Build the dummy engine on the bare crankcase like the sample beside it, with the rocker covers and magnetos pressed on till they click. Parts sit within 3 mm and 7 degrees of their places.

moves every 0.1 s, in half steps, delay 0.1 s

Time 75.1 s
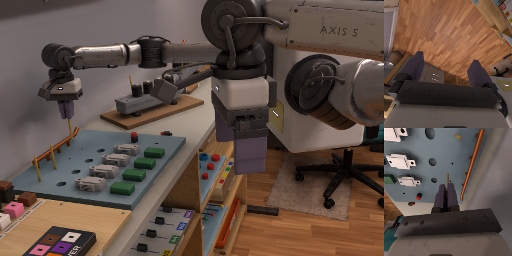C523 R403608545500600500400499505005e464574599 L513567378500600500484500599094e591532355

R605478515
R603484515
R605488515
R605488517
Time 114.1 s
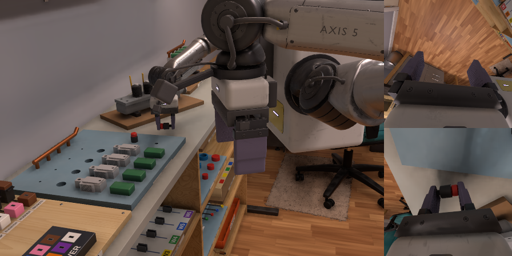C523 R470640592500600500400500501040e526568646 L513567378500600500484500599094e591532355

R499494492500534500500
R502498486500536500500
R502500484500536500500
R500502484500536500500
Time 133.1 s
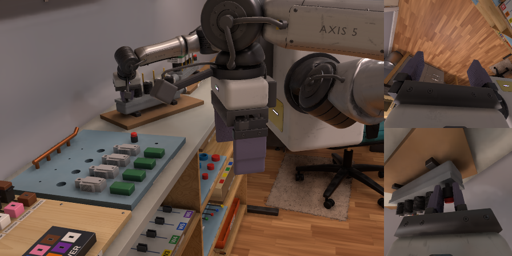C523 R431623635484589544406499467022e515573642 L513567378500600500484500599094e591532355

R503508494
hold
R503508492
R501508492
R497508492
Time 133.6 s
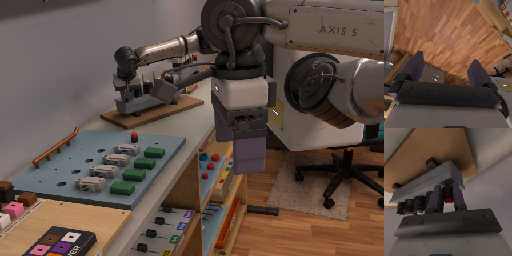C523 R431623635484588544406500467022e514573642 L513567378500600500484500599094e591532355

hold
R495508491
R493508491
R491508493
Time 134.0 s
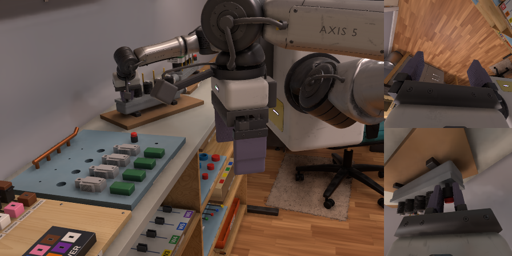C523 R431623635486588545405501467022e514573642 L513567378500600500484500599094e591532355

R491506495
R494506497
R496506501
R500506504
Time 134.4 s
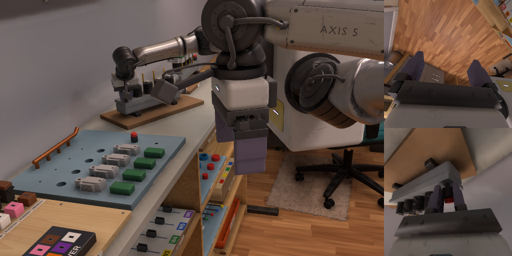C523 R430623635485589544406501467022e513573642 L513567378500600500484500599094e591532355

R501506506
R503506508
R505506511
R507506509
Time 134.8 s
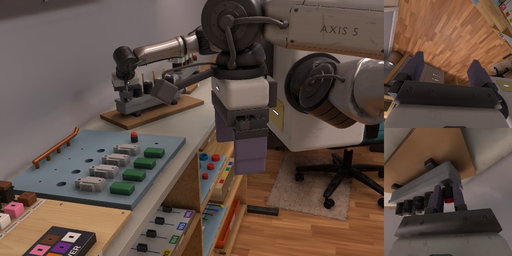C523 R430623635484589543406500466022e514573642 L513567378500600500484500599094e591532355

R509506507
R504504502
R500506500
hold
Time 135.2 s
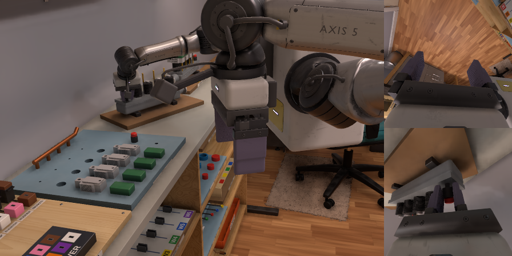C523 R430623636484589543406500467022e514573642 L513567378500600500484500599094e591532355

R500508500
hold
hold
R502506500
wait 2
R502506498
R504506497
R507508495
R507508493
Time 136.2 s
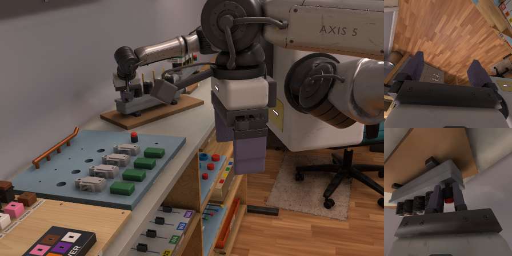C523 R430623636484589544406500467022e514573642 L513567378500600500484500599094e591532355

R507508489
R510508487
hold
R505510489
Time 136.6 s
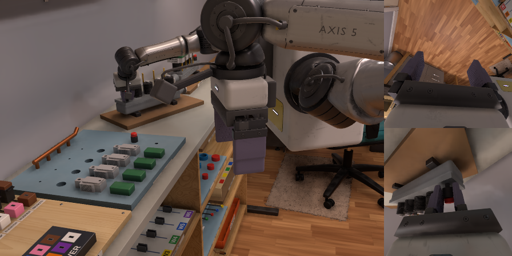C523 R431623635484588544406499467023e515573642 L513567378500600500484500599094e591532355

R503508490
R501508490
R499510490
R497508492
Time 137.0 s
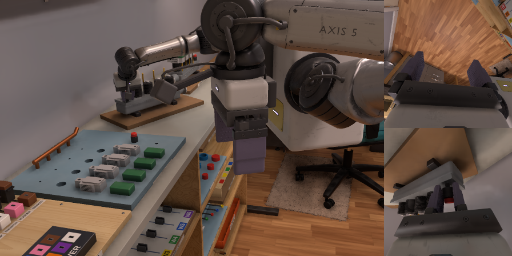C523 R431623635484588545406500467022e514573642 L513567378500600500484500599094e591532355

R493508491
R491508493
R491506493
R490506497
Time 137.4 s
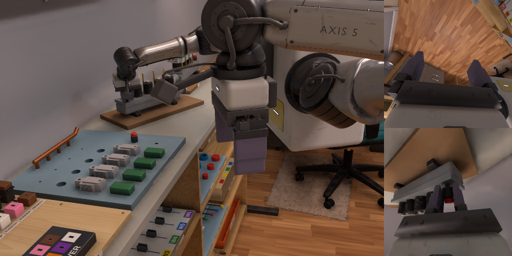C523 R431623634486588544406501467022e513573642 L513567378500600500484500599094e591532355

R492506501
R494506503
R495506507
R499506508
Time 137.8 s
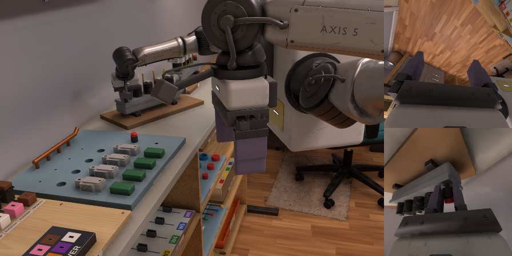C523 R430623634485589543406501467022e513574641 L513567378500600500484500599094e591532355

R501504510
R502504512
R505504511
R505506507
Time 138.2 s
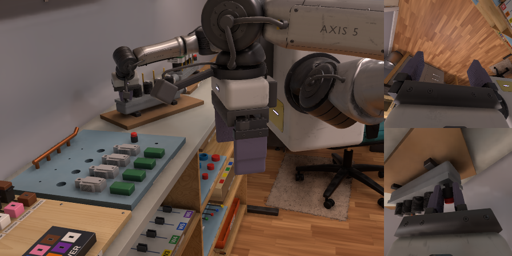C523 R429623635485589543406500466023e513573642 L513567378500600500484500599094e591532355

R502506500
hold
R500508500
hold
